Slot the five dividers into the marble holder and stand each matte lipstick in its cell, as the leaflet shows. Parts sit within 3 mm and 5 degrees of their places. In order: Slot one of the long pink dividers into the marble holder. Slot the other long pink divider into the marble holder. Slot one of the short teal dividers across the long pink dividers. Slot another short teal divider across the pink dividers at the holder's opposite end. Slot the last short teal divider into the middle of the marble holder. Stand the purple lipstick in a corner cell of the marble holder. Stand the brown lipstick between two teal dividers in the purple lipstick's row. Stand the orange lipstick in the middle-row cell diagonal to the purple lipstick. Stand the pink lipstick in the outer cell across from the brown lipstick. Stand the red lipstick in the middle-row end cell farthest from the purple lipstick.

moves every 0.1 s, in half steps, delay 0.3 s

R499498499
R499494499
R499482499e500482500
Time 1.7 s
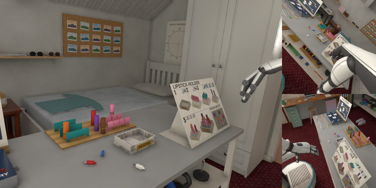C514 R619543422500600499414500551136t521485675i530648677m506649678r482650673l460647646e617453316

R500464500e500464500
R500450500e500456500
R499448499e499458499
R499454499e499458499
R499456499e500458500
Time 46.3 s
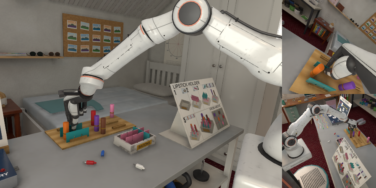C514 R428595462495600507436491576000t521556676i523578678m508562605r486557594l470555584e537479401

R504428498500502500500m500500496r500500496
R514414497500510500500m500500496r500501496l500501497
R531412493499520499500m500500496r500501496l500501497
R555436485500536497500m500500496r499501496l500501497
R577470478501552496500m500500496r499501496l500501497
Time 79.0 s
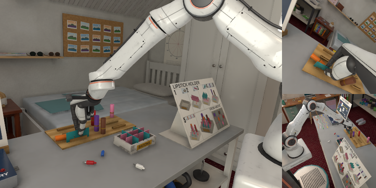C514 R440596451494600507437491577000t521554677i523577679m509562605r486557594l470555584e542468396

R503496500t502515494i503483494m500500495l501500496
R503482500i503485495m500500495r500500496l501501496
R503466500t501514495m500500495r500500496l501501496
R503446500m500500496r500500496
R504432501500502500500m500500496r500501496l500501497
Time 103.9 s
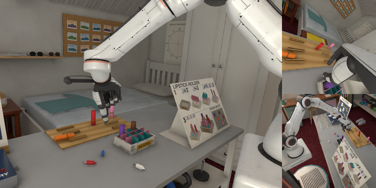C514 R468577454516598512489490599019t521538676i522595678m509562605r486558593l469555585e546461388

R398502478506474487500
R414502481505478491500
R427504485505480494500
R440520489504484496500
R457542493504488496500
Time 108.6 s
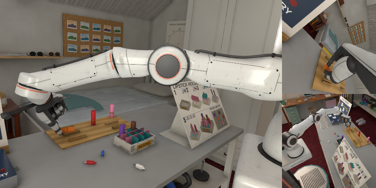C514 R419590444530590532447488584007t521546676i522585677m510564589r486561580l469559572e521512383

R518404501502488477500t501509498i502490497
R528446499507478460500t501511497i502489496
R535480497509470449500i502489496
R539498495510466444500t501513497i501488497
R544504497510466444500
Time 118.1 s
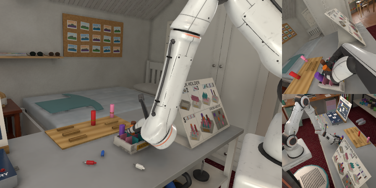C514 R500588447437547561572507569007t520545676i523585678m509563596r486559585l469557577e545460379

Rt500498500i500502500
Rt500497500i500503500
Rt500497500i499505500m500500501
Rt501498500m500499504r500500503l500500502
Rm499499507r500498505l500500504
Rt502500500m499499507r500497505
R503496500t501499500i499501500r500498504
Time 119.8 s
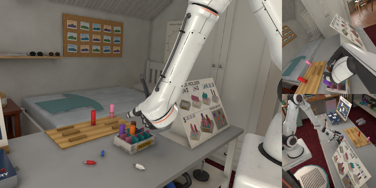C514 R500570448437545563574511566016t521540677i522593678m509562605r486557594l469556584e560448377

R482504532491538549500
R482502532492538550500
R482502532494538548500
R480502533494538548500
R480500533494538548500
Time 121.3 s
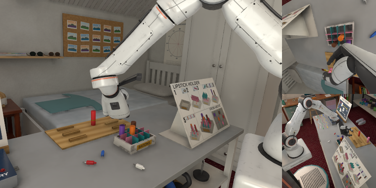C514 R486566476509508599513599491019t521538677i523594678m507562606r486557594l470555584e546462391

R481494539498542547500i500501500
R481492539498542547500m499500500
R482494540499540545500
R484492542499540545500
R484492542498542547500
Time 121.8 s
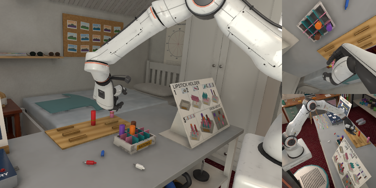C514 R482566485539520590470595492019t521538677i525595678m506562605r486557594l470555584e544468398

R485490540496542545500i501500500m499500500
R486490542498542544500
R486492542498542544500
R486492542498544547500m499500500
R489492542496544545500
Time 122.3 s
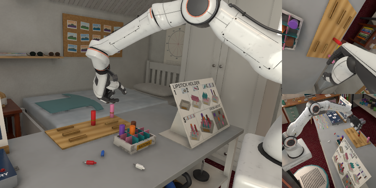C514 R477565496560546566431571514019t521538677i526595678m505562605r486557594l470555584e544473406

R489490542498542544500m499500500
R491490543498542544500m499500500
R491492540496542545500i501500500
R493494540496544545500m498500500
R495494541496544545500
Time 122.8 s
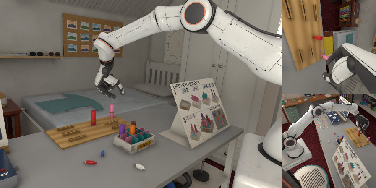C514 R473565506558572538420540545019t521538677i527595678m504562605r486557594l470555584e546477413

R495496538495542547500
R495496538495542547500i500501500m499500500
R496502537495542547500
R496514534495540544500m498500500
R498536528496534537500
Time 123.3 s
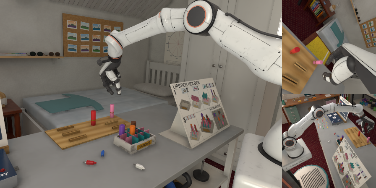C514 R469565516533593514435512575019t521538677i529594678m503562605r486557594l470555584e550477419

R498552520497526527500i500500499
R499538510498514514500
R500512503502504504500
hold
hold
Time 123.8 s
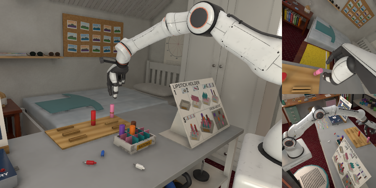C514 R466571523502600504460498592019t521538677i530595678m502562605r486557594l470555584e553478424

hold
hold
hold
R501498496
hold
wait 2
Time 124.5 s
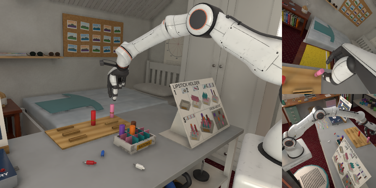C514 R465574524499600504464496593019t521538677i530595678m501562605r486557594l470555584e553479424

R501514499
R501528499
R501526499r499500500
hold
hold
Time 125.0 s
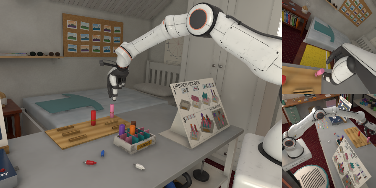C514 R465574524499600504464496593019t521538677i530595678m501562605r486557594l470555584e553479424

hold
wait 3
Rt500504500i500503500
Rt500505500
hold
Rt500504500i499502500
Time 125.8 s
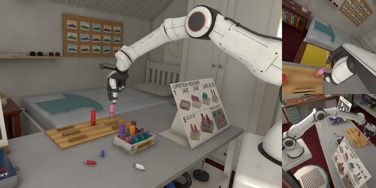C514 R465579524499600504464496593019t521538677i530595678m501561605r485557594l469555584e553480425

Rt500504500i499502500
hold
Rt499504500i499506500
Ri499506500
Rt500503500i500506500
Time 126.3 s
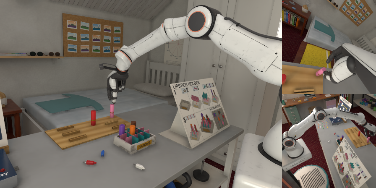C514 R465579524499600504464496593015t522544677i530599678m501562605r485557594l469555584e553480425

Rt500503500i500505500
Rt500503500i500504500
Rt500503500i499504500
Rt500503500i499503500
Rt500503500i499503500
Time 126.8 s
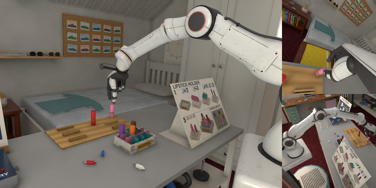C514 R465579524499600504464496593014t521549677i530607678m501562605r485557594l469555584e553480425

Rt500503500i499503500
Rt500503500
hold
Rt500503500
Ri500501500
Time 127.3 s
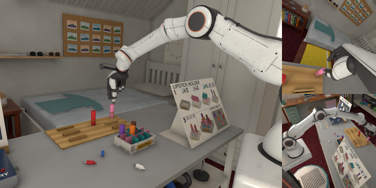C514 R465579524499600504464496593012t521554677i529613678m501562605r485557594l469555584e553480425

Rt500503500i499501500
hold
Rt500499499i499500500
Rt500503498i500494500m500500499r500500498l501501499
Rt499501500i499497500m500500501r499500500l501500500
Rt499499501i499496500m500500501
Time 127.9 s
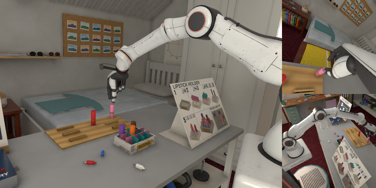C514 R465579524499600504464496593009t522558677i527615678m501562605r485557594l469555584e553480425

Rt500499501i499497500r500500501
Rt500501500i499497500
hold
Rt500501500i499497500
Ri499497500
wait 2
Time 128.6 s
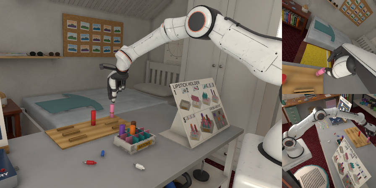C514 R465579524499600504464496593005t521560676i526611678m501561605r485557594l469555585e553480425

Ri499497500
Rt500499500i498501500
Rt501503499i499496500m500501499r500500498l501500499
Rt500498500i498501500m500501500r500500499l501500500
Rt500500501i499497500
Rt500499501i499497500r500500501
Rt500501500
hold
Ri499497500
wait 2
Ri498497500
Rm501501501
Rt500501499i499497500r499500499
Rt501507497i500491499m501501497r499500496l501501497
Rt501512495i500485498m500499495r500500496l501501496
Rm500499495r500500496
Rt499490503i498503501m500501503r500500503l501499503
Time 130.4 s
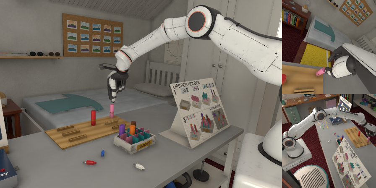C514 R465579524499600504464496593004t522561676i525612678m502561604r484557594l470555584e553480425

Rt499489504i498502501m500502506
Rt499491504i498501501
Rt499477501i500488500m499500502
Rm499501502
Rt500482500m499501502
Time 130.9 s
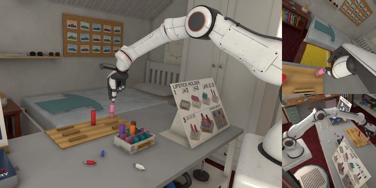C514 R465579524499600504464496593002t522560676i524607678m502560602r484557594l469555584e553480425

hold
hold
Rt500499500r499500500
hold
hold
Ri499493499r500501500
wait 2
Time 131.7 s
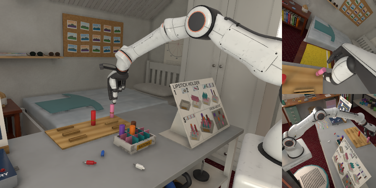C514 R465579524499600504464496593021t521538677i526602679m500559601r484557594l469555585e553480425

hold
Ri500493500
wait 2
Rm500502503
R501500499m500502502
R501510501i499494499m500502503
R501522501m500502502
R501530501m500502503
R501532499t500502500i497497499m502503504
R501528499t500508500i497492499
R501520499t500509500i497489499m501503504
R501510499t500504500i498489499
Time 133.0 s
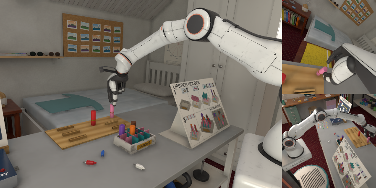C514 R465583524499600504464496593020t521538677i527601679m500559601r484557594l469555585e552483425

Rt500503500i499488499
Rt500502500i499487499
hold
R501498499i500486499
Ri500485499m500504505
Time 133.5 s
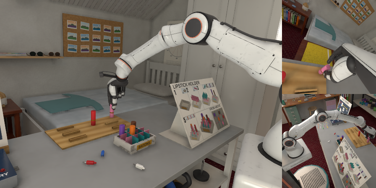C514 R465588524499600504464496593013t521545677i525601679m501558601r484557594l469555585e551485426

Rt500501500i499494498m500504504r500500499
Rt500499500i498494498m500504505
Rt500501500i499491498
Rt500499500i499489499m500503504
Rt500501500
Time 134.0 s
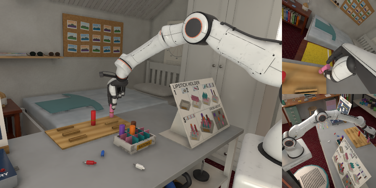C514 R465588524499600504464496593009t521548677i527598680m500558601r484557594l469555585e551485426

Rt500499500i499488499
Rt500502499i499497498
Rt500506498i499493497m501503501r500500497l501501498
Rt501510497i500489496m501502499r500500496l502501496
Rm501500496r500500496
Ri499491498m502499495r500501496l501501496
Ri498493499m503500495r500501496l501501496
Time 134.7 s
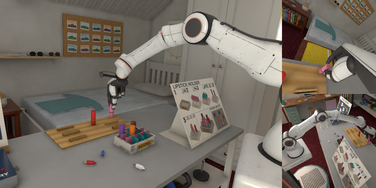C514 R465588524499600504464496593007t521550676i528596678m501559602r484557593l469555584e551485426

Rt501506499i497494499m503500496r500501496
Ri497494499m503501497r500501496l501501497
Rm502501497r500501496l500501497
R501488499m502502497r501501496l500501497
R501472499t500507498i499493498r501501496l500501497
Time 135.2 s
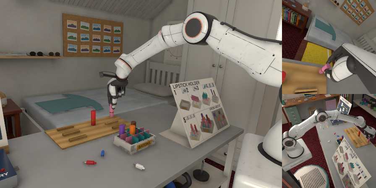C514 R465588524499600504464496593003t521552675i527592678m504559595r485558587l469557578e551485426

R501448499m502502498r500501497l500501497
R501430499i500493498m500501499
R507412490m501502499r500502498l501500499
R514402475m500501500
R529418453t500507498i500492498m501502499r500502499
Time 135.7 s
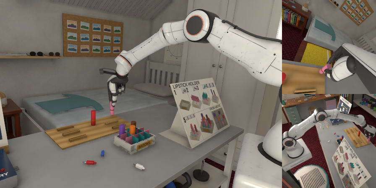C514 R465583524499600504464496593004t521552676i523592678m507562591r486559581l468559573e552482425

R545452427
R555484407
R560496395
R566500387
R570500382t499507498m501500500
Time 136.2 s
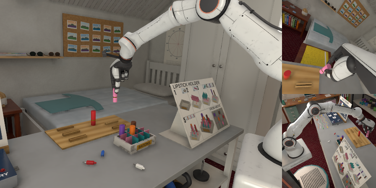C514 R471562515498600504464495593005t520552676i523592677m508564589r486561580l469559572e559464416

R570500382
R568502384
R570504382
R570502382
R568502386
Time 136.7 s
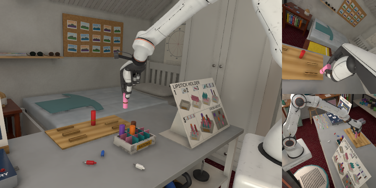C514 R488562486498600505464494593005t518552676i522592677m509564589r486561580l469559572e574445398

R562502397
R553508413
R534514445
R517520472
hold
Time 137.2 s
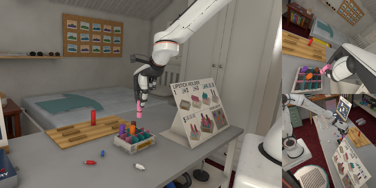C514 R504561459498600506464494593005t518552676i522592677m509564589r486561580l469559572e592435380

hold
hold
R503512500497500500500
R503524500497500503500
R504540498497500506500
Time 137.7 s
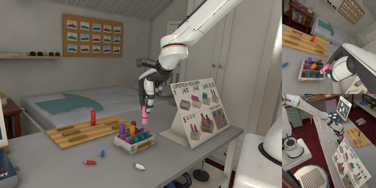C514 R510564448499600504464495593005t518552676i522592677m509564589r486561580l469559572e595434377

R506548497499500507500
R506550497
R504548498499500504500
R503546497
R503542497
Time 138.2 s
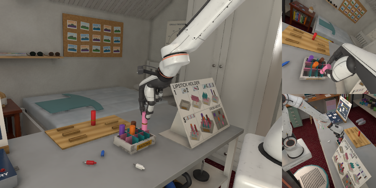C514 R511571448496600502464496593005t518552676i522592677m509564589r486561580l469559572e591435380

R501534499
R501526501
R501518501
R501512499
R501506499
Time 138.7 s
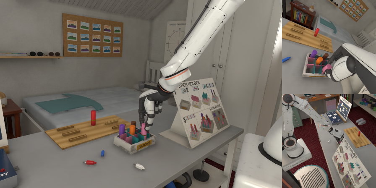C514 R511584447494600502464496593005t518552676i522592677m509564589r486561580l469559572e583438385

hold
hold
R500500500
hold
hold
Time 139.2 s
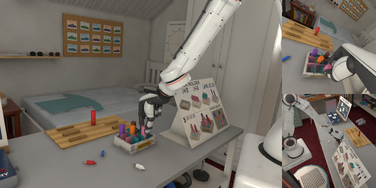C514 R511587448494600502464496593005t518552676i522592677m509564589r486561580l469559572e581439387

R503500500
R500498500
hold
hold
R503500500
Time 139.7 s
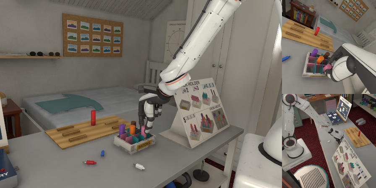C514 R511587448494600502464496593005t518552676i522592677m509564589r486561580l469559572e581439387

hold
Rt500503499i500497499
Rt500499500i500501500
R501492499r501500500l499500500
R503478497t500498500i500502500
R501462499
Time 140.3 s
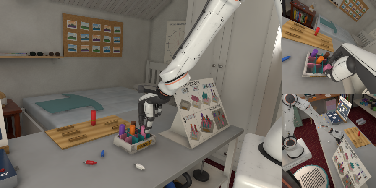C514 R511587448494600502464496593005t518552676i522592677m509564589r486561580l469559572e581439387

R500452500i501500500r499500500l501500500
R480460517500504500500t501495500i500503500m500499503r499499502l501500502
R445480539501508499500t502490501m500499508r499498506l502498504
R418496558500510497500t503490501i499502501m500499508r500498505l502497508
R403500568500510497500i499499501m499500509r500498509l501498505
